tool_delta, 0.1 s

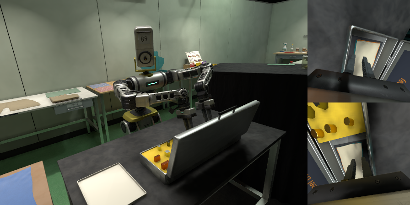R 177 471 916, 19 95 -25, -56 31 77, 18. L 309 461 1017, 19 95 -26, 57 -32 -76, 21. Base. Camera 557, -2 31 95, 100 6 0

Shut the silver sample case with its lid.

R500499477502501500503 L502498470496500500503 B500500500
